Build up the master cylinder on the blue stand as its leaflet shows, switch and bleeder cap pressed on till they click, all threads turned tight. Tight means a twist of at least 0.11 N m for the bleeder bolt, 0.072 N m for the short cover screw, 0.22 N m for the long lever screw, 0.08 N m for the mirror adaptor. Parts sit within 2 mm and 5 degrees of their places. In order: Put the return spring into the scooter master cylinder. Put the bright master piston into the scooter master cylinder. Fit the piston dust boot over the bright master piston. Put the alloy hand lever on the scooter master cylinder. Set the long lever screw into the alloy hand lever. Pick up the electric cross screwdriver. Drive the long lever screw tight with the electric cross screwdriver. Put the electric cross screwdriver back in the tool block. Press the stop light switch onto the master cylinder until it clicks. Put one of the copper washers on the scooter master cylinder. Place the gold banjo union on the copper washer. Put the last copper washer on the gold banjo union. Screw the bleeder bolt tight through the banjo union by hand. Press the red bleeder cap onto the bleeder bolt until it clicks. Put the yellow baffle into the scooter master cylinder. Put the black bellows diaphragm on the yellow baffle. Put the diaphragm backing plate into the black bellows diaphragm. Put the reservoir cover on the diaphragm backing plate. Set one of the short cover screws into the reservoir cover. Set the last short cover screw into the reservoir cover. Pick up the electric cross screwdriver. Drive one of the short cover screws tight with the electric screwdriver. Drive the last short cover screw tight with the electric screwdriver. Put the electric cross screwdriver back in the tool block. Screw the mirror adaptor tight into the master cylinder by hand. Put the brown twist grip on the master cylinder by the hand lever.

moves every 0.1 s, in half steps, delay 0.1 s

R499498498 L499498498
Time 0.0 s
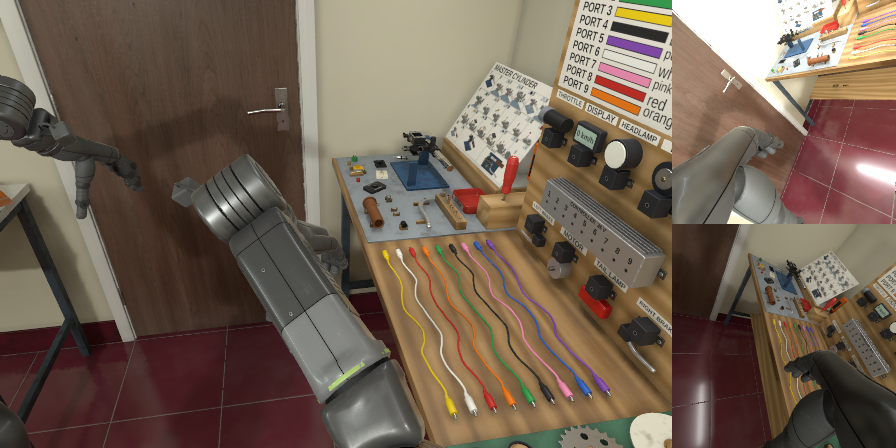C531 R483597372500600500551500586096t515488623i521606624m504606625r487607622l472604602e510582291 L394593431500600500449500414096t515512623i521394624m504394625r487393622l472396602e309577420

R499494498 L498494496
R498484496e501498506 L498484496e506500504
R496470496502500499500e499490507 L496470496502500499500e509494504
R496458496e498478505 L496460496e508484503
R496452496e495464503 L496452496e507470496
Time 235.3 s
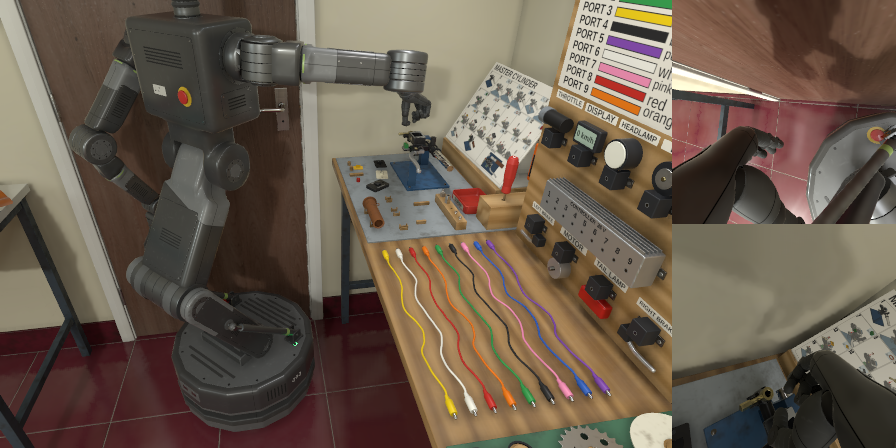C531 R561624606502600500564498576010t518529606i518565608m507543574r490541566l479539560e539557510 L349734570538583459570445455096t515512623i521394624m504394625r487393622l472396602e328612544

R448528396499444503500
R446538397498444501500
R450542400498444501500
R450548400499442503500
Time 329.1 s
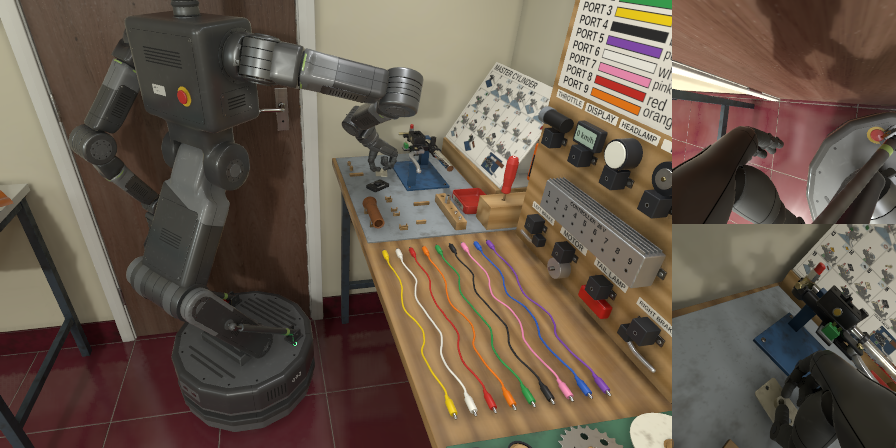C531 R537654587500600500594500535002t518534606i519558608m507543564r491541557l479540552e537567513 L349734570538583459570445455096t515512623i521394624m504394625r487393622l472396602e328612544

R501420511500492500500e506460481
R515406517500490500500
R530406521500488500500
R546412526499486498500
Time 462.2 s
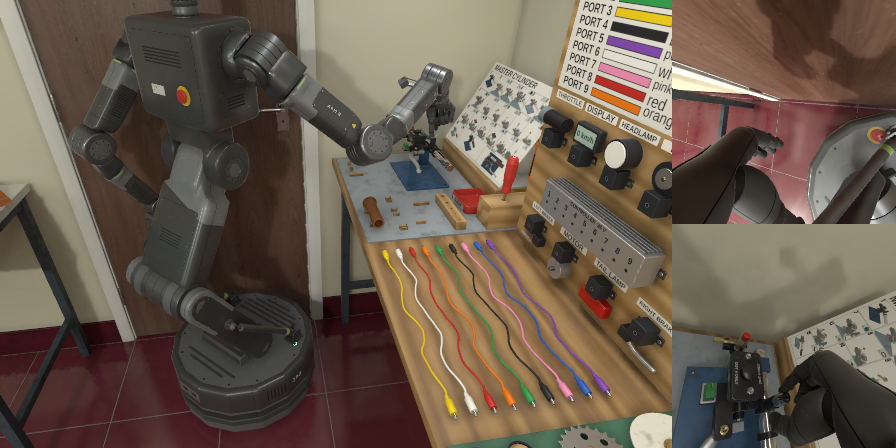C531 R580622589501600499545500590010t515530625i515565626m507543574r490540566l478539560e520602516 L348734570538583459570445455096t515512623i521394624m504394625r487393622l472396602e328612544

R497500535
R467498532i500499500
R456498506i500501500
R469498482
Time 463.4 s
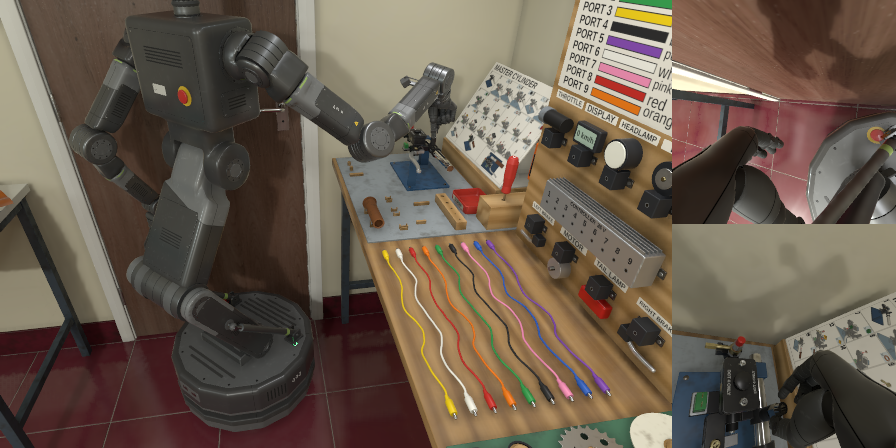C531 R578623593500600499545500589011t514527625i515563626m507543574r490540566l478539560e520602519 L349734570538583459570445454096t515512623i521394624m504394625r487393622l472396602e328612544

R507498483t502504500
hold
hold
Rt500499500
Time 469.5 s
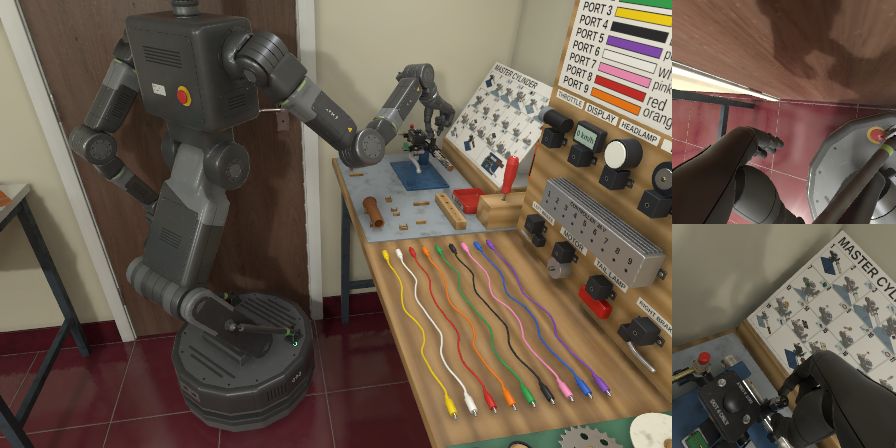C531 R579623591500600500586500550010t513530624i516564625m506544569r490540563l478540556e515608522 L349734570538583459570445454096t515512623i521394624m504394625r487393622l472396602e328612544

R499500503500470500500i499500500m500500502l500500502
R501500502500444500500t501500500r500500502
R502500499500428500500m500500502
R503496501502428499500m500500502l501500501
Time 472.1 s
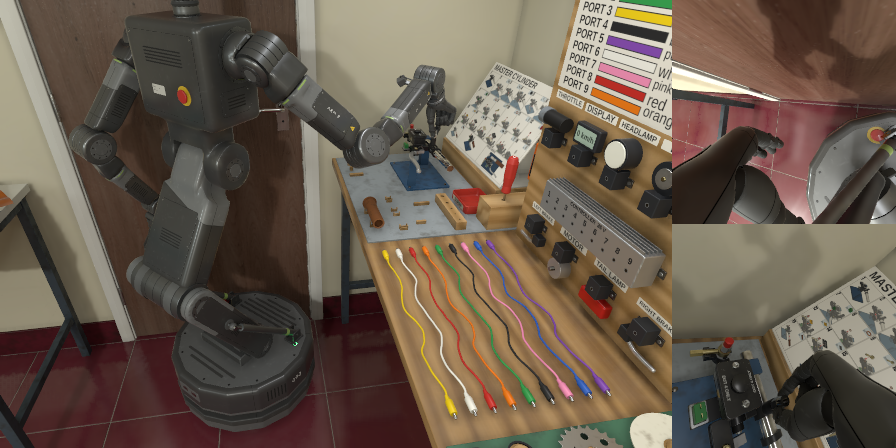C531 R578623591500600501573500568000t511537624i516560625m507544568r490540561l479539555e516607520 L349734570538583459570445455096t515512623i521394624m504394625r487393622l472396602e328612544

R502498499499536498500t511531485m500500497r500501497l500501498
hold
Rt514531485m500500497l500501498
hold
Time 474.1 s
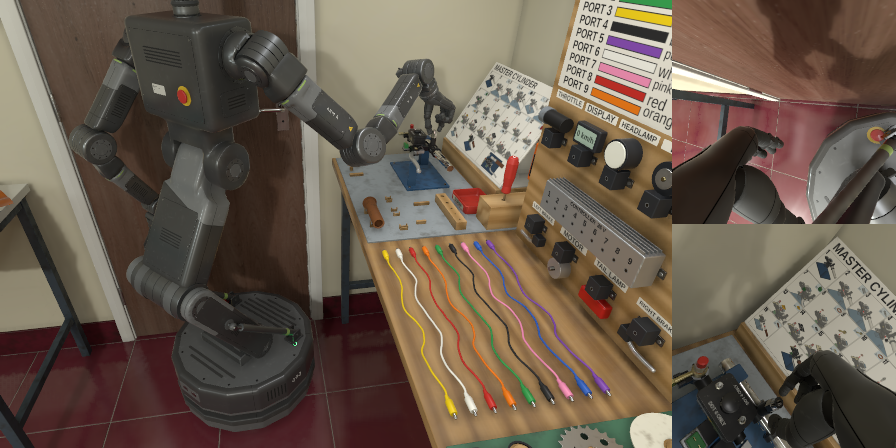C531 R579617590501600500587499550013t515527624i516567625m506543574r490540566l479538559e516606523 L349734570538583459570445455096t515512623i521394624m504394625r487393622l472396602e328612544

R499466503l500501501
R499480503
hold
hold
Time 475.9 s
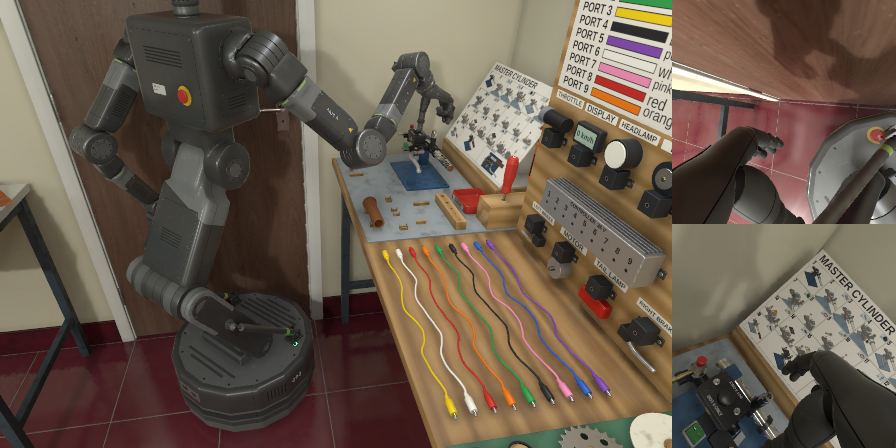C531 R573614584509600502587491548082t515498624i523595626m506595625r490540566l479539560e513610515 L349734571538583459570445455096t515512623i521394624m504394625r487393622l472396602e328612544

R424528402502516490500t500512500i501490500m500488500
R423534400502516499500t500512500i500490500m500488500
R427540402501516506500t500505500i500490500m500495500
R428542404499516512500t500504500i500496500m500495500
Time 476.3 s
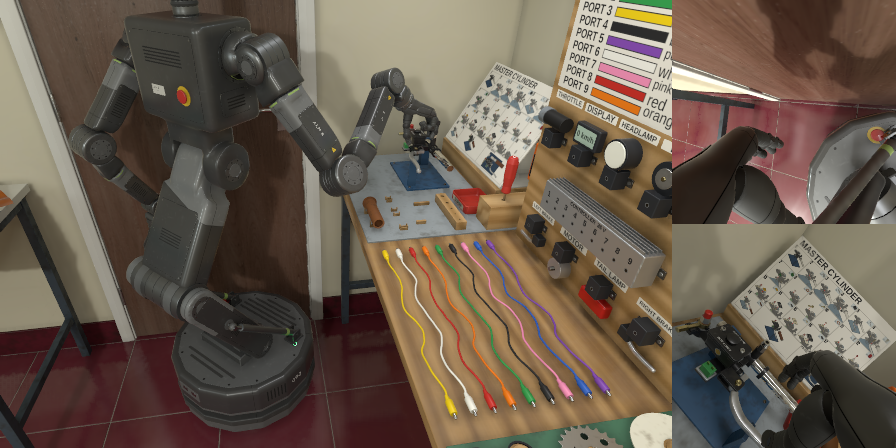C531 R560619566513599503591486540057t515511624i524583626m506582626r490540566l479539560e503616500 L348734570538583459570445455096t515512623i521394624m504394625r487393622l472396602e328612544

R429544403497516517500t500503500i500496500
R428544404496516522500t500504500
R429548403495516530500t500502500i500497500m500498500
R430550405495516534500t500508499i500495499m500495499r500500498l500500498
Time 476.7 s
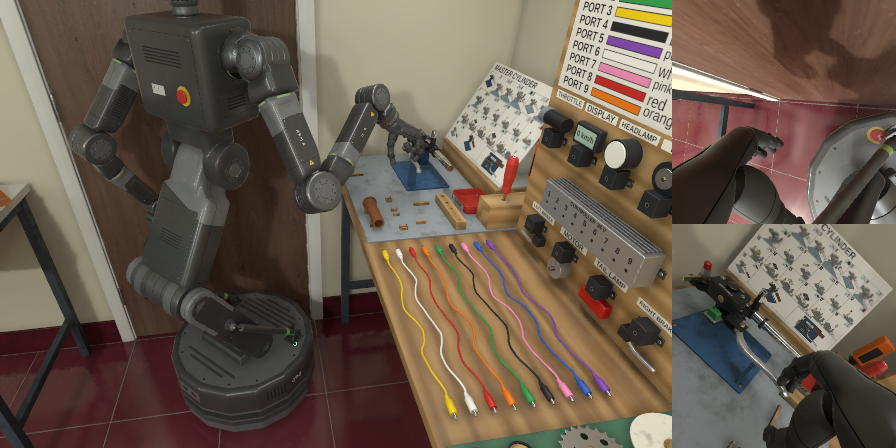C531 R544629545500600501596500528049t515514624i524578626m506579626r490540566l479539560e483620482 L349734570538583459570445455096t515512623i521394624m504394625r487393622l472396602e328612544

R434552408492516538500t500501500i500500499m501500500r500500501l500499500
R437554411491514540500i500502500m500501500r500500501
R445550420489512541500l500500501
R454548431489510541500m500501500
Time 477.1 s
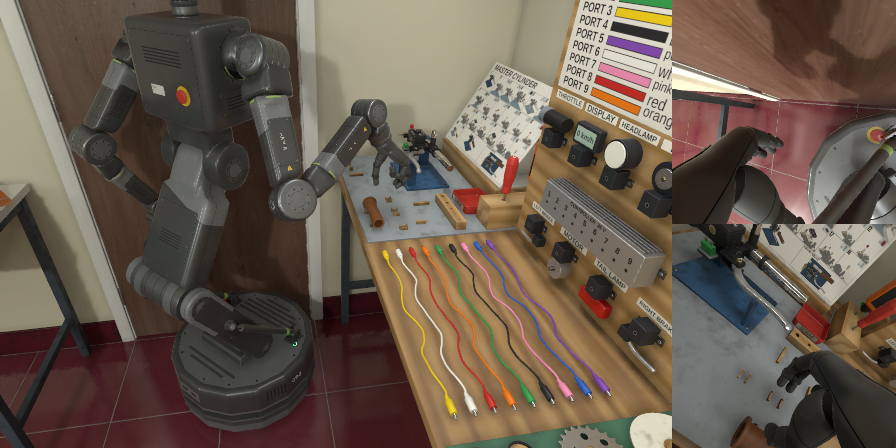C531 R533638528478597497595522520047t515516624i524578625m506578625r490540566l479538560e473620476 L349734570538583459570445455096t515512623i521394624m504394625r487393622l472396602e328612545

R467538452491506536500e489488474
R477530467494504528500e504478467
R486516480496502518500e508478467
R494506492e504486480
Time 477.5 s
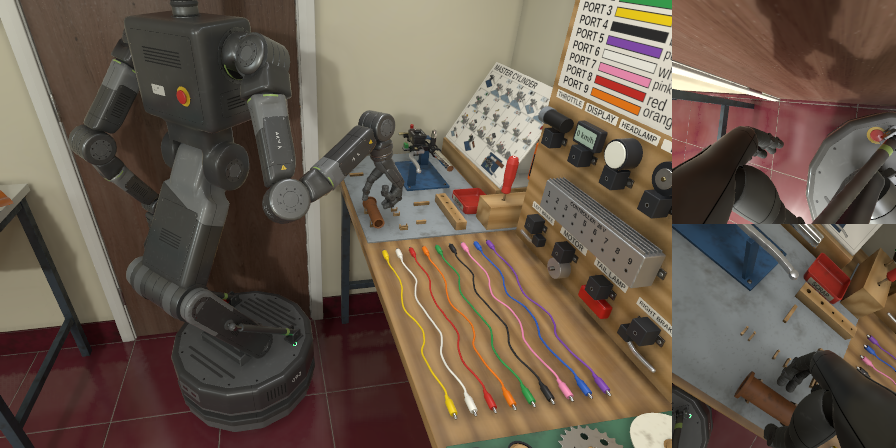C531 R525645518456590494589544514048t515516624i524578626m506578625r490540566l479539560e470616469 L349734570538583459570445454096t515512623i521394624m504394625r487393622l472396602e328612544

hold
hold
hold
hold
R501500502
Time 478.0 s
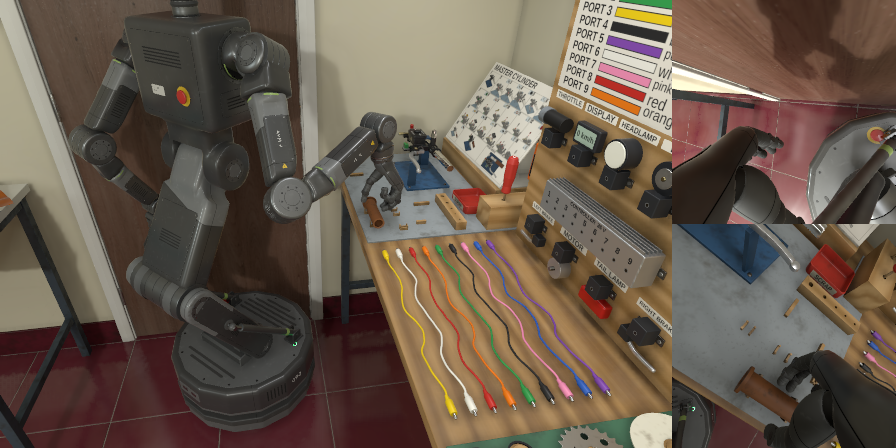C531 R525646518455589493588545514048t515516624i524578626m506578625r490540566l479539560e471616468 L349734570538583459570445455096t515512623i521394624m504394625r487393622l472396602e328612544

R501508502
R500522500500502500500
R500532500
R498530501
R499522503
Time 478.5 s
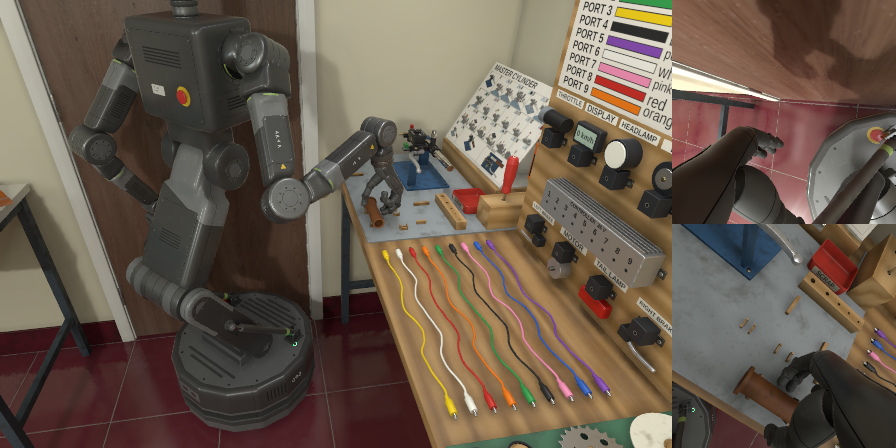C531 R525650518455589494588545513048t515516624i524578626m506578625r490540566l479539560e468616468 L349734570538583459570445454096t515512623i521394624m504394625r487393622l472396602e328612544

R499518503
R501512502
hold
hold
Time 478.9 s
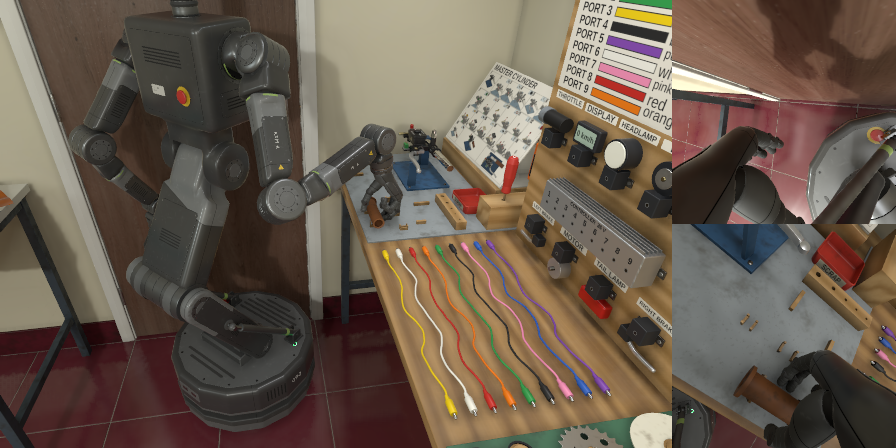C531 R525653518455589494588545513047t515516624i524578625m506578625r490540566l479539560e467617468 L349734570538583459570445455096t515512623i521394624m504394625r487393622l472396602e328612544

hold
Rt500505500i500495500m500495500
R499500503
Rt500505500i500495500m500495500
Rt500505500i500495500m500495500
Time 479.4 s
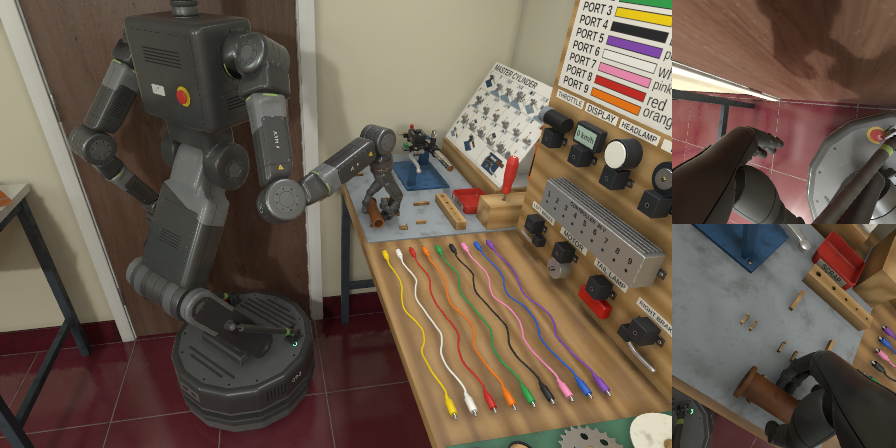C531 R525653518455589494588545513038t515520625i524573625m506574625r490540566l479539560e467617468 L349734570538583459570445455096t515512623i521394624m504394625r487393622l472396602e328612544

Rt500504500i500495500m500495500
Rt500504500i500495500m500495500
Rt500504500i500495500m500495500
Rt500505500i500499500m500495500
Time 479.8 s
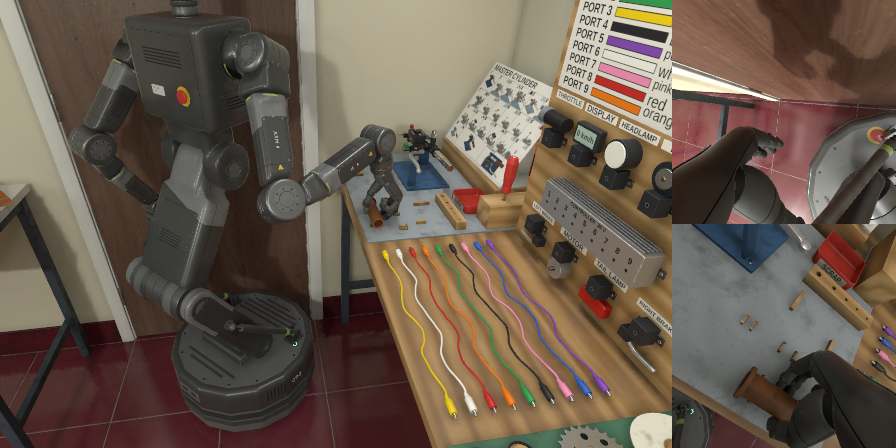C531 R525653518455589494588545513029t515524625i524568626m506568626r490540566l479539560e467617468 L349734570538583459570445455096t515512623i521394624m504394625r487393622l472396602e328612544

Rt500505499i499497499m500497499
Rt501516496i499492498m499493497r500500497l500500498
Rt502526491i498486496m499488495l501500497
Rt502528490i498485495m499487494r500500497
Rt502528490i498484495m500486494r500500497l501501497
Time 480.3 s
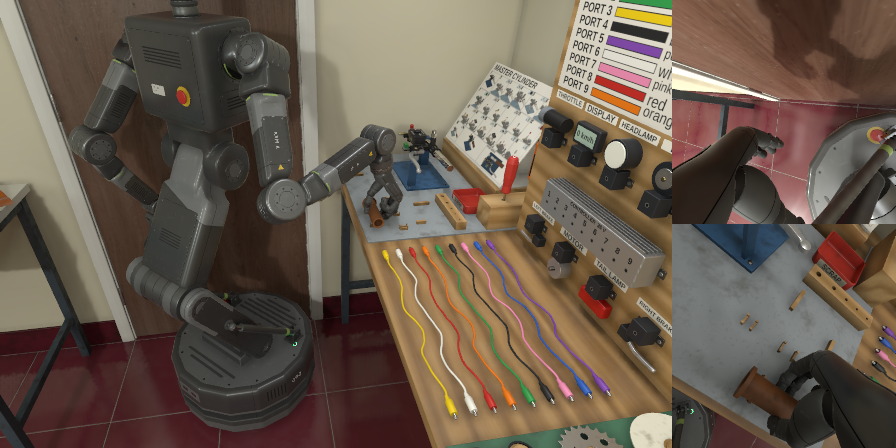C531 R525653518455589494588545513025t515527624i523567625m506567625r490540564l479539557e467617468 L349734570538583459570445454096t515512623i521394624m504394625r487393622l472396602e328612544

Rr500500497
Rr500500497l500500498
Rm499486495r500500497l500500498
hold
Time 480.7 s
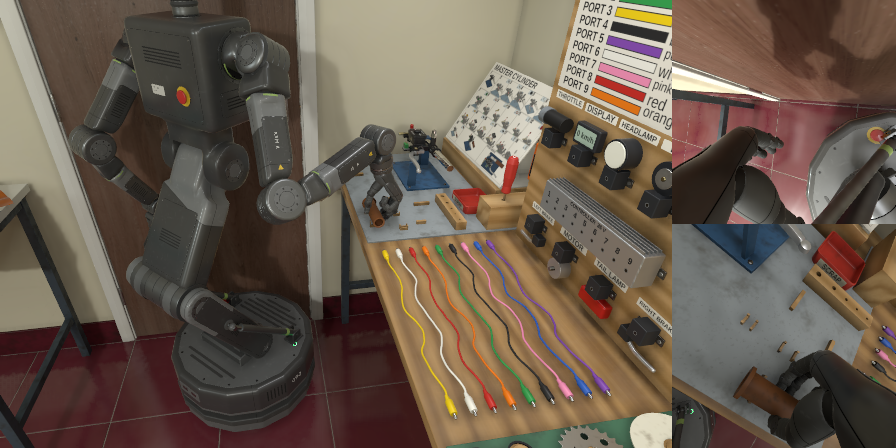C531 R525653518455589494588545513025t515527624i523566625m507567625r491540560l479540555e467617468 L349734570538583459570445455096t515512623i521394624m504394625r487393622l472396602e328612544

Rt503528490r500501497l500501498
hold
hold
Rr499501499l500501499
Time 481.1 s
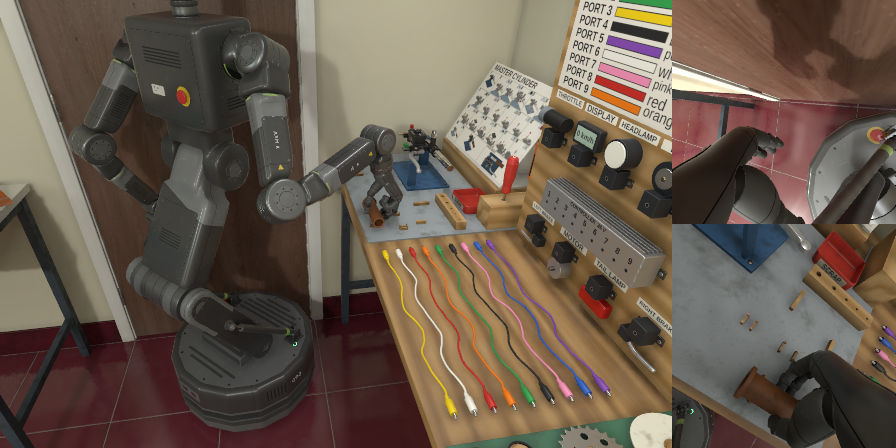C531 R525653518455589494588545513025t515527624i523566625m506567625r490541557l478541552e467617468 L349734570538583459570445455096t515512623i521394624m504394625r487393622l472396602e328612544

hold
hold
Rr500502499
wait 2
R501478502
R505458502
R526450507499500498500
R549456513500500496500
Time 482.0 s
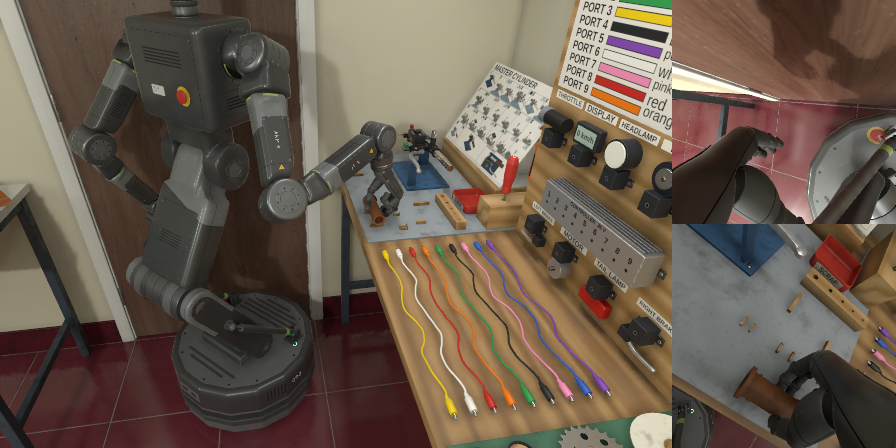C531 R526649517455589494588545513025t515527624i523566625m506567625r490543556l478542551e471616468 L349734570538583459570445455096t515512623i521394624m504394625r487393622l472396602e328612544

R581460520502500490500
R603462522503500487500
R617466524503500487500
R620470525502500486500
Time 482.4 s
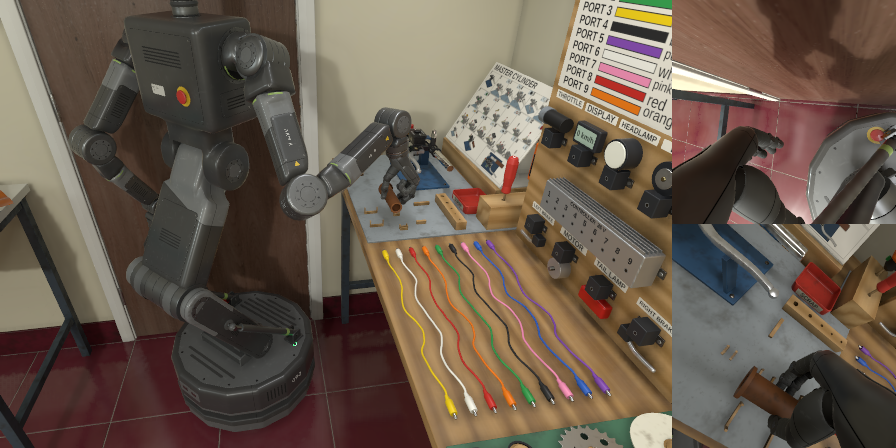C531 R542641521461592495591539513025t515527624i523566625m506567625r490543556l478542551e486614473 L349734570538583459570445455096t515512623i521394624m504394625r487393622l472396602e328612545

R619474528503500483500
R617478529503500483500
R616482531503500483500
R608488533504500485500
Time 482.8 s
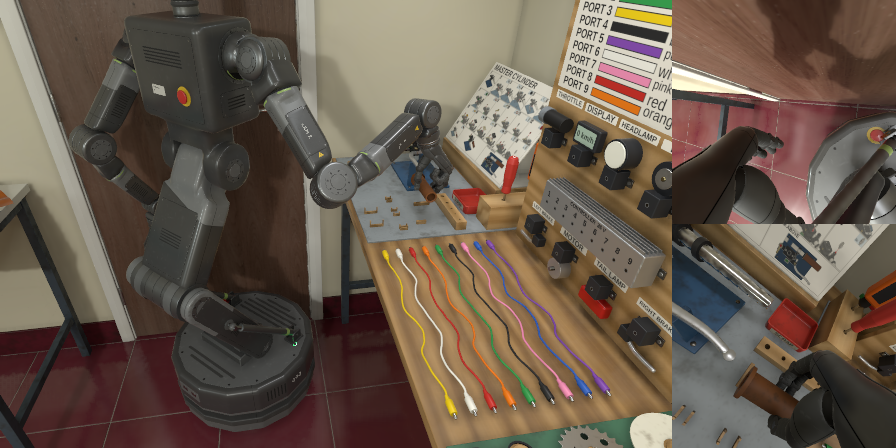C531 R566637526470595497594530514025t515527624i523566625m506566625r490543556l478542551e502609480 L349734570538583459570445454096t515512623i521394624m504394625r487393622l472396602e328612545

R592492532504500487500
R574494532504500489500
R552498528502500490500
R534500523
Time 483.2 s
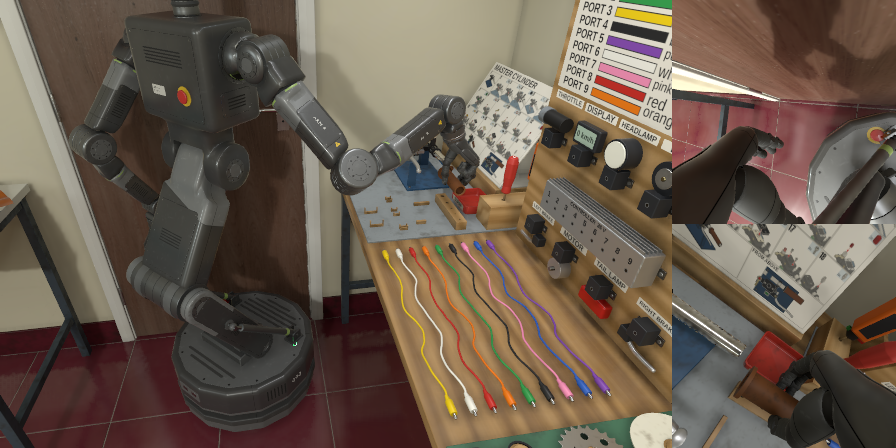C531 R584636532477597499596523515025t515527624i523566625m506566625r490543556l478542551e510606487 L349734570538583459570445454096t515512623i521394624m504394625r487393622l472396602e328612544

R518500513
hold
hold
hold
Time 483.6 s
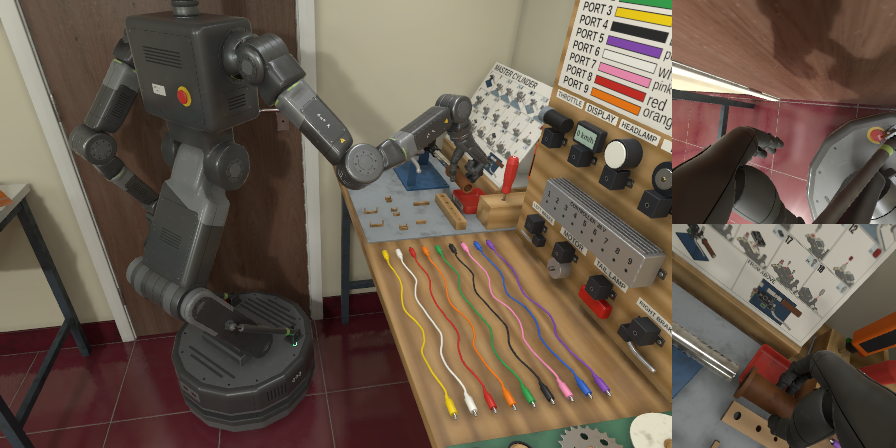C531 R587636534479598499597521515025t515527624i523566625m506566625r490543556l478542551e512605489 L349734570538583459570445454096t515512623i521394624m504394625r487393622l472396602e328612544

R498500510
R497502517
R497502521
R497500521
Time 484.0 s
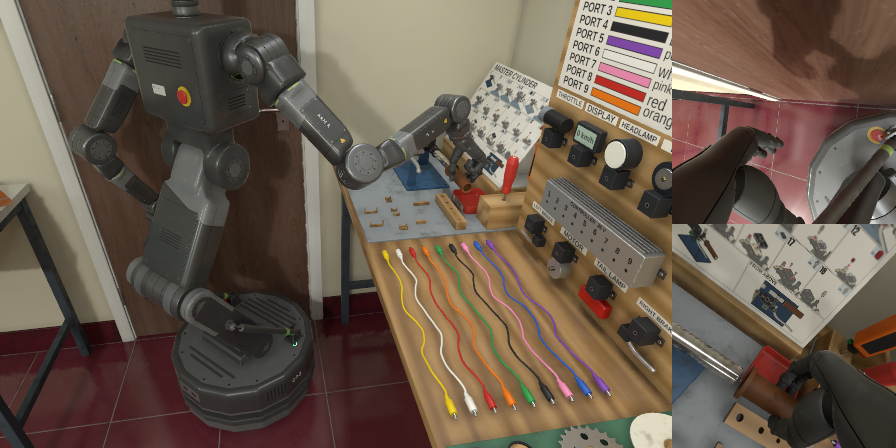C531 R587636536479598499597521515025t515527624i523566625m506566625r490543556l478542551e512606490 L349734570538583459570445455096t515512623i521394624m504394625r487393622l472396602e328612544

R497498521
R496498524
R496498536
R493498548
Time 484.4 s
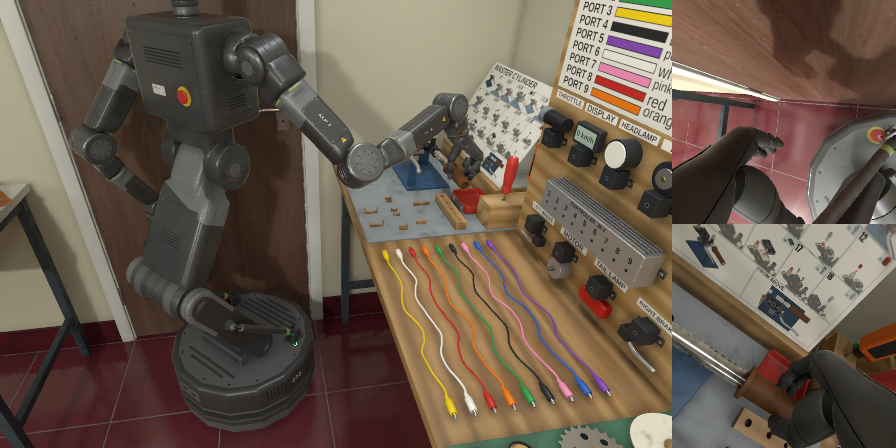C531 R586636541479598499597521515025t515527624i523566625m506567625r490543556l478542551e513606493 L349734570538583459570445454096t515512623i521394624m504394625r487393622l472396602e328612544

R493498557
R491498563
R492500564
R492498564
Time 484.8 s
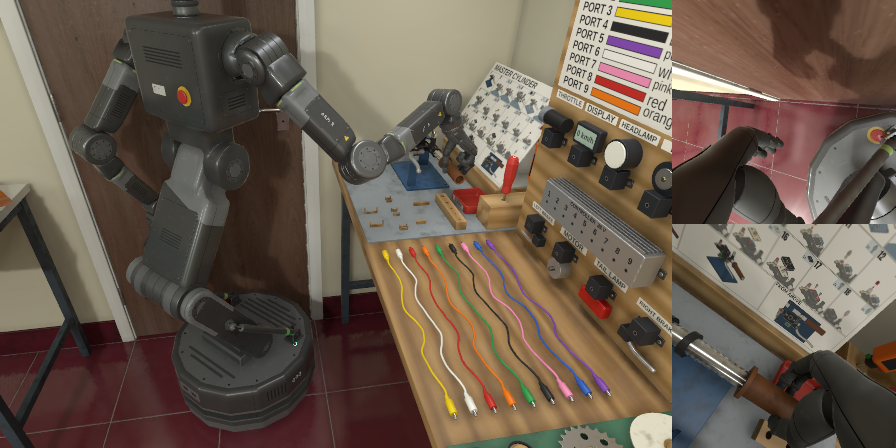C531 R585636552479598499597521515025t515527624i523566625m506566625r490543556l478542551e514607500 L349734570538583459570445454096t515512623i521394624m504394625r487393622l472396602e328612544

R491500563
R492500560
R494500550
R495498538
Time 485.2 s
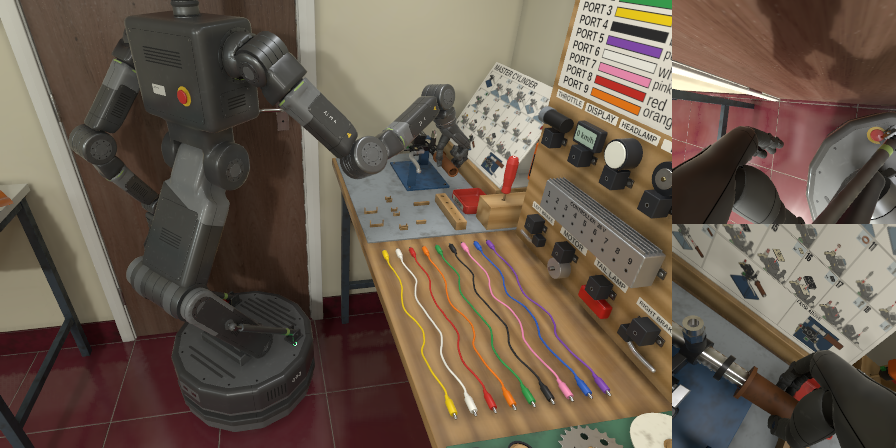C531 R583636563479598499597521515025t515526624i523566625m506566625r490543556l478542551e515607508 L349734570538583459570445455096t515512623i521394624m504394625r487393622l472396602e328612544

R496500529
R498500519
R499500512
hold
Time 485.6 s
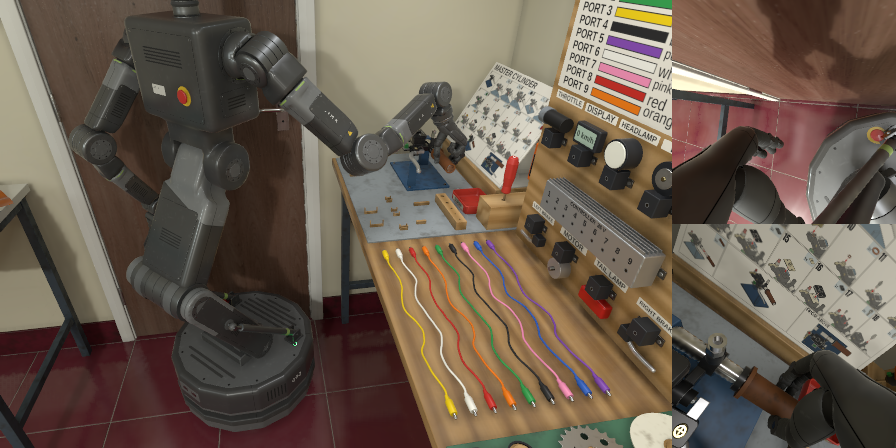C531 R582636567479598499597521515025t515526624i523566625m506566625r490543556l478542551e516607511 L349734570538583459570445454096t515512623i521394624m504394625r487393622l472396602e328612544

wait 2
Rt501515496i499493498m500493498
Rt500501500i500499500m500499500
Rt500499500i500501500m500501500
Rt500499500i500502500m500502500
Rt500499500i500502500m500502500
Rt500498500i500503500m500503500
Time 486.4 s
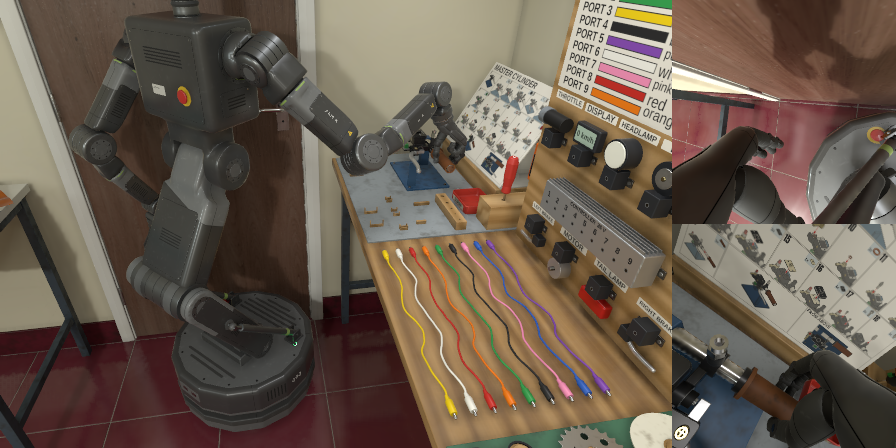C531 R582636567479598499597521515030t515524625i523568625m506568625r490543556l478542551e516607511 L349734570538583459570445455096t515512623i521394624m504394625r487393622l472396602e328612544

Rt500492500i500508500m500508500r500498503l500499502
Ri500508500m500508500r500497504l501497503
Rr500498506l500498505
hold
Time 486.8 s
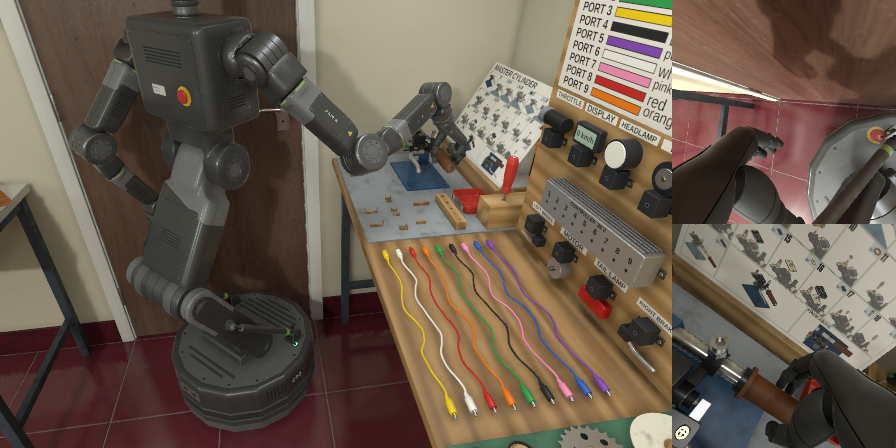C531 R582636567479598499597521515044t515517625i523576625m506576625r490541559l479539554e516607511 L349734570538583459570445454096t515512623i521394624m504394625r487393622l472396602e328612544

Rr500500502l501499503
Rt501500500r500500502l501500502
R502486504r500500502
R505466502r500500502l500500501
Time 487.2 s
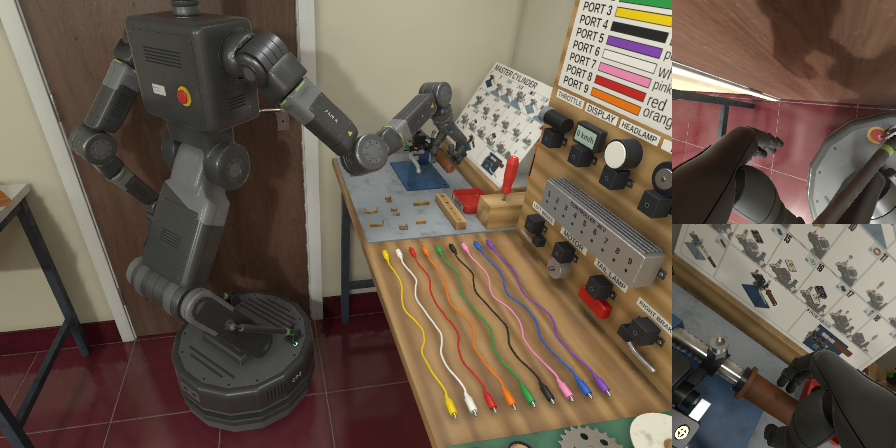C531 R582636567479598499597521515046t515516625i523577625m506577625r490540564l479539558e516607511 L349734570538583459570445454096t515512623i521394624m504394625r487393622l472396602e328612544

R503446501r500500502l500500501
R491438496r500500502l500500501
R476434492
R465434488
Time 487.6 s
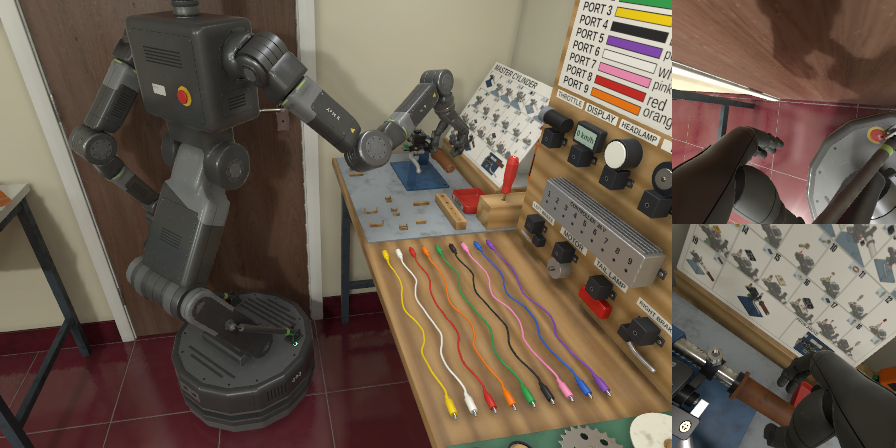C531 R582626566479598499597521515046t515516625i523577625m506577625r490540566l479539559e518605511 L349734570538583459570445455096t515512623i521394624m504394625r487393622l472396602e328612544

R465440488
R471454492
R482472496
hold
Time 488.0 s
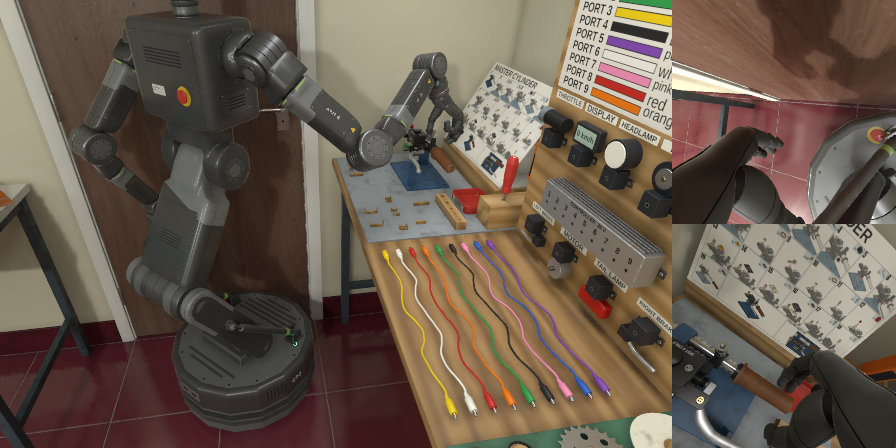C531 R575616563479598499597520515046t515516625i523577625m506577625r490540566l479539559e519603509 L349734570538583459570445454096t515512623i521394624m504394625r487393622l472396602e328612544

R499496503
hold
hold
hold
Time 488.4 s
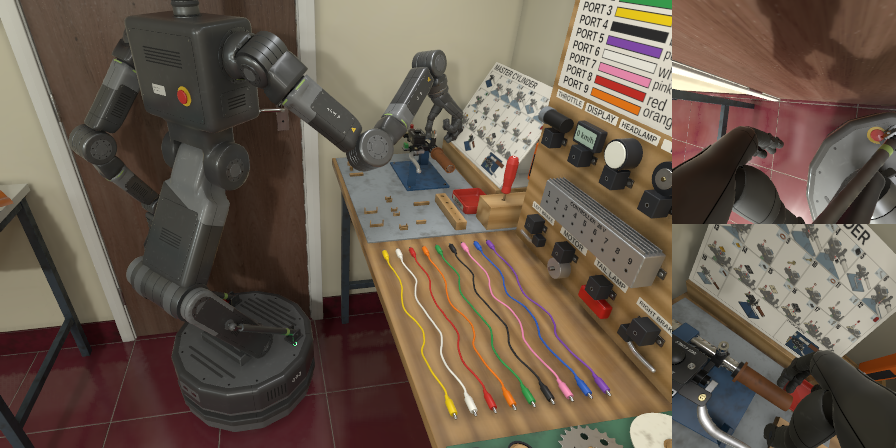C531 R575615563479598499597521515046t515516625i523577625m506577625r490540566l479539559e519603509 L349734570538583459570445454096t515512623i521394624m504394625r487393622l472396602e328612544

hold
hold
hold
hold
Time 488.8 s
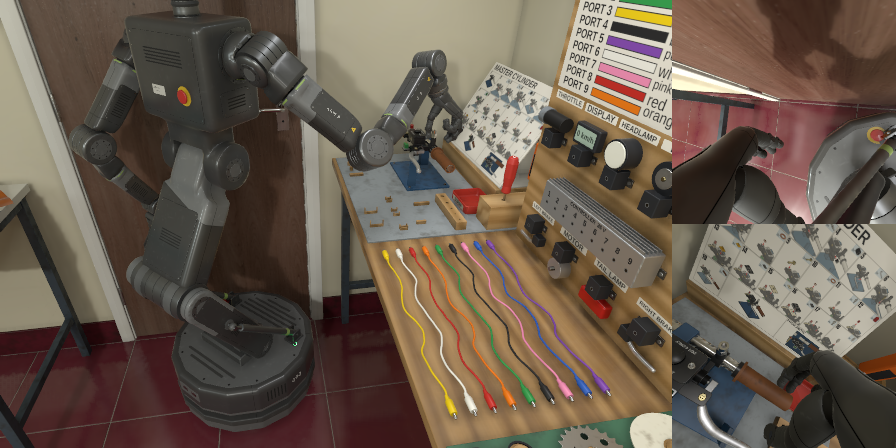C531 R575615563479598499597521515046t515516625i523577625m506577625r490540566l479539559e519603509 L349734570538583459570445454096t515512623i521394624m504394625r487393622l472396602e328612544

hold
hold
hold
hold
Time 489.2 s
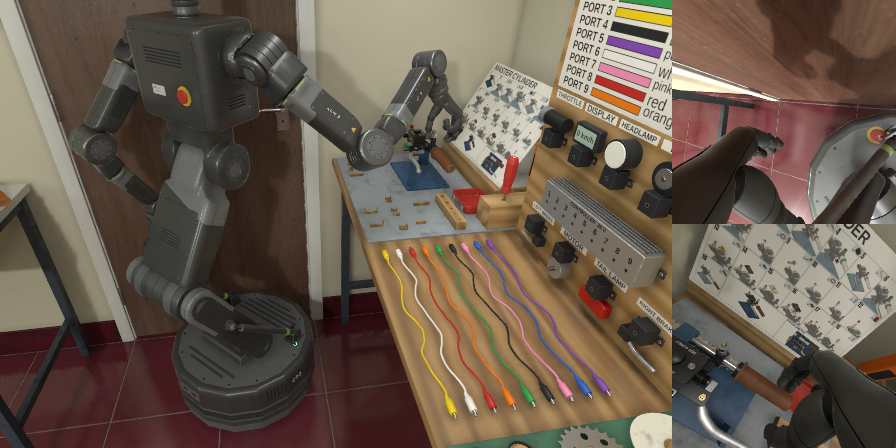C531 R575615563479598499597521515046t515516625i523577625m506577625r490540566l479539559e519603509 L349734570538583459570445455096t515512623i521394624m504394625r487393622l472396602e328612544

done
